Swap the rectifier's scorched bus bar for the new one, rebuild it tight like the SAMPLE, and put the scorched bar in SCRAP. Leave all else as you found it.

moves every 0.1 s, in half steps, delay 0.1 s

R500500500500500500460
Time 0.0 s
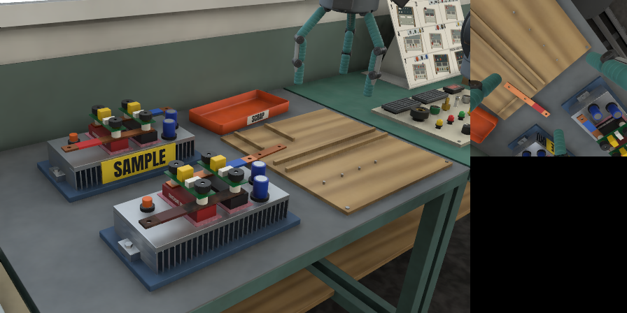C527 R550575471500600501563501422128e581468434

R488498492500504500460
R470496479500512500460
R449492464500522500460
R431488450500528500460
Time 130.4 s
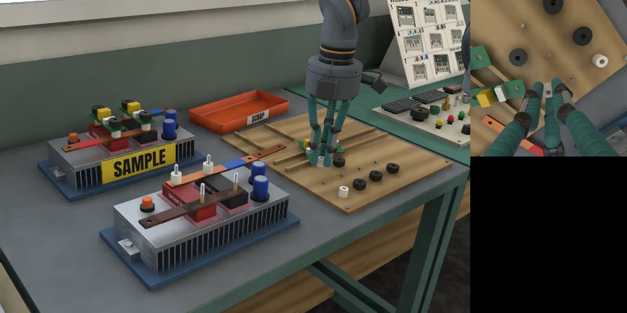C527 R549617475500600499563499422015e562492450

R499514498
R500506500
hold
hold
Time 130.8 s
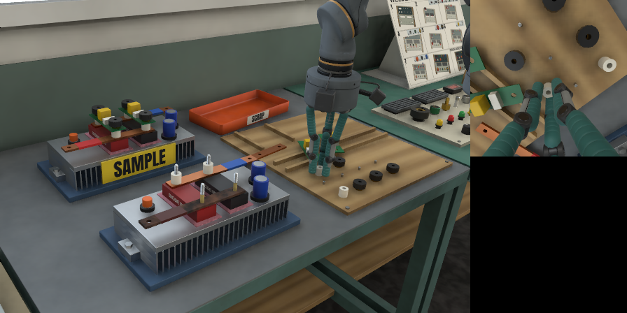C527 R549621475500600500563500422015e561494451

R500500500
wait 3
R500500500500500500529
hold
hold
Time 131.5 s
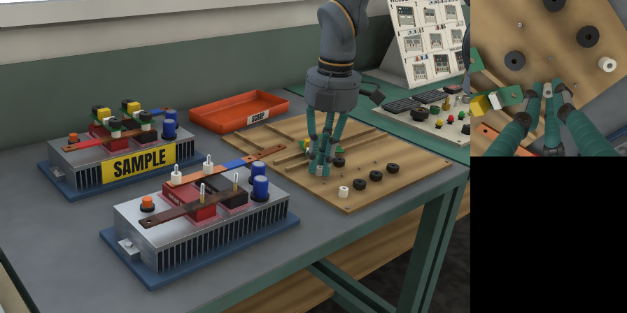C527 R549621475500600500563500422018e561494451

hold
hold
hold
hold
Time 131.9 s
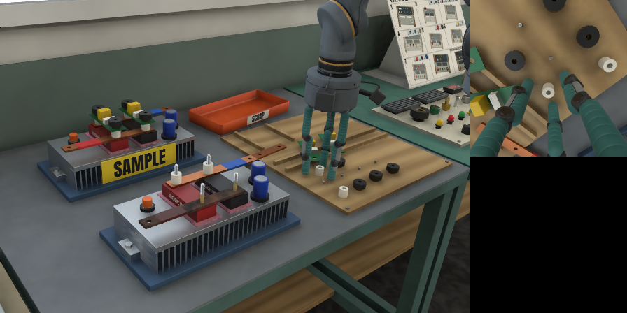C527 R549621475500600500563500422045e561494451

hold
R500492500
R500470500
R493446494500502500500
R480432478500508500500
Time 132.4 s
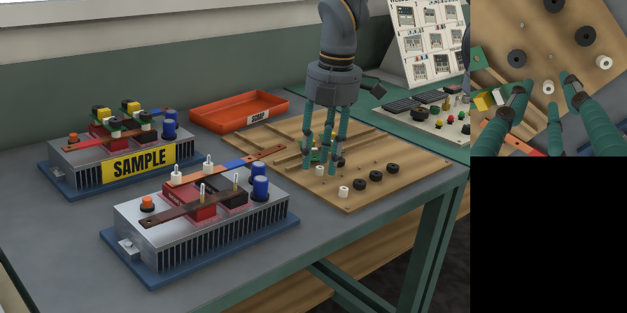C527 R549616475500600500563500422045e562492450

R465428460500516500500
R450436444499522498500
R442448435499526498500
R435458429499528498500
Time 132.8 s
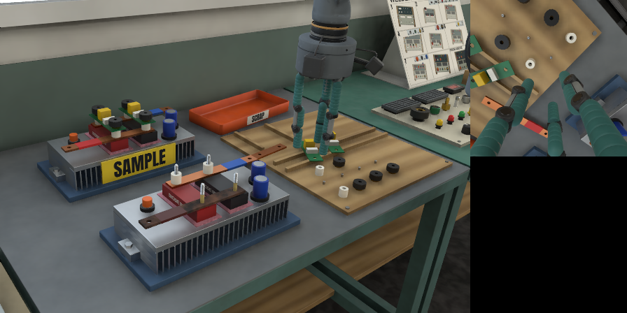C527 R541602466500600500552500415045e562483437

R435462427498530501500
R434466425498530501500
R434470425500530500500
R431472424500530500500
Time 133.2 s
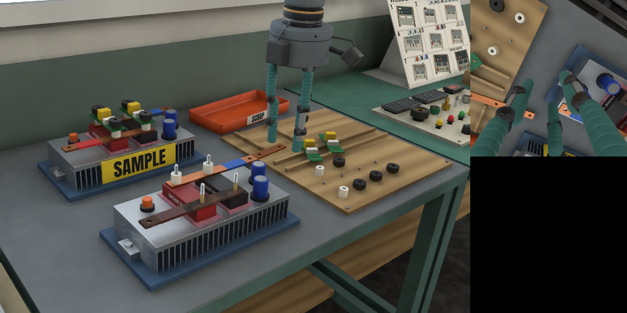C527 R526594450500600500532500405045e557479422

R431476424498532501500
R431480424498532501500
R431482424500530500500
R431484422500530500500
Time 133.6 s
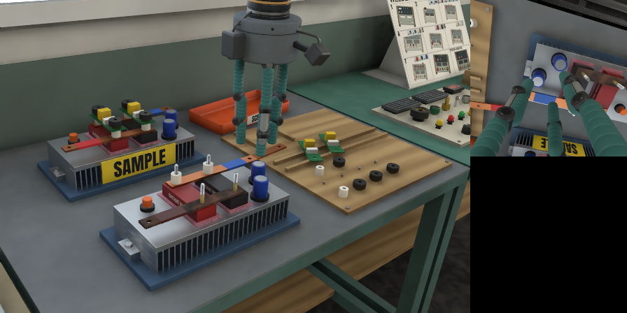C527 R511589434500600500508500400045e552479410

R431486422498532501500
R431490422498532501500
R431496422501532502500
R431504422501532502500
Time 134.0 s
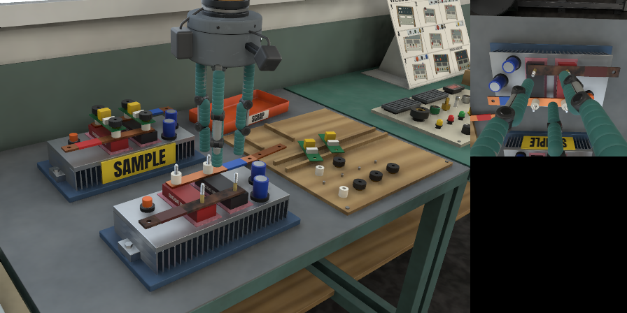C527 R496586417501600500485500401045e545483401

R435512427500528500500
R448526443498522501500
R464546463499516503500
R483568485
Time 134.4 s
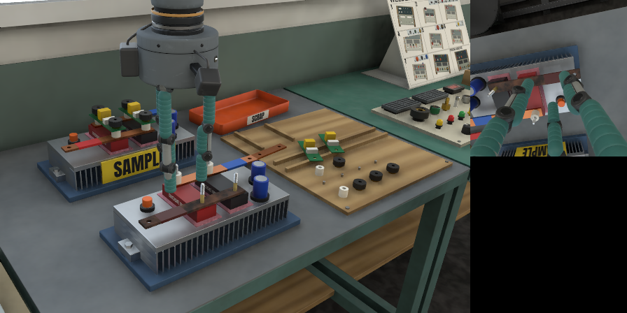C527 R483590403501600500466500406045e536491393

R497574497
R501560504
R501536502
hold
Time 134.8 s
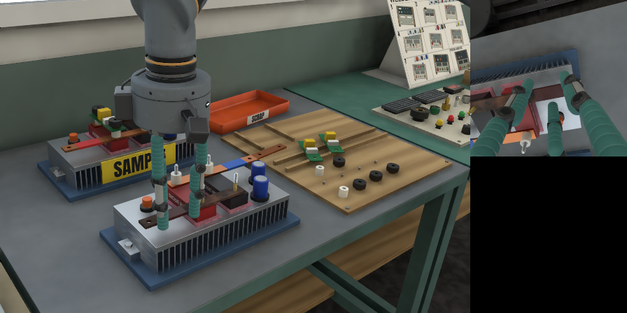C527 R482603402501600500464500407045e531498392

hold
hold
hold
R500500500500500500482
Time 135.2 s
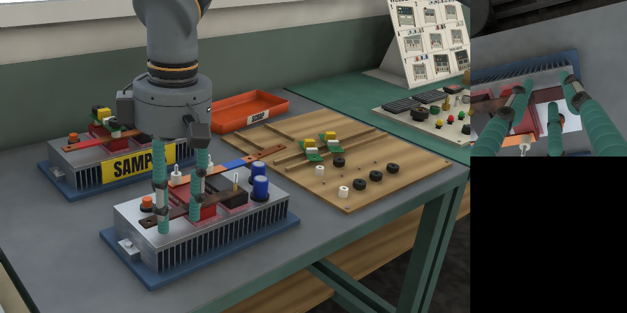C527 R482604402500600500464500407045e531499392

hold
hold
hold
hold
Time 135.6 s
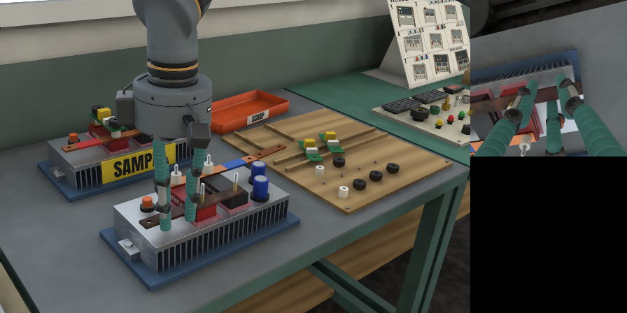C527 R482604402500600500464500407032e531499392

hold
R500496500500500500494
R500484500
R500474500
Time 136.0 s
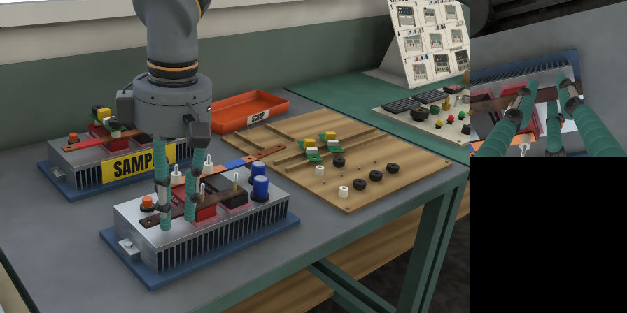C527 R482604402500600500464500407031e531499392

R500468500
R500464500
R498452501
R502442510
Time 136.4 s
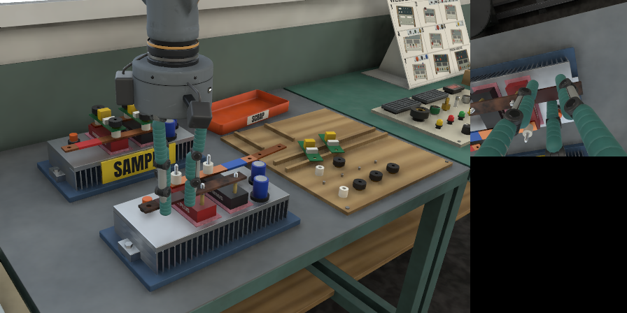C527 R482596402500600500464500407031e533495392

R512442530
R522450556
R529460579
R533468594
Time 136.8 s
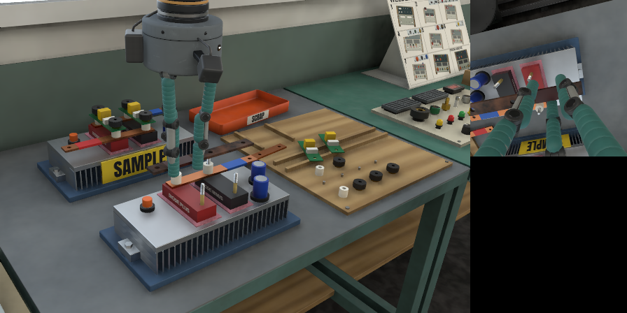C527 R485585410500600500464500407031e537489395

R536478597
R537484599
R537488599
R536490602
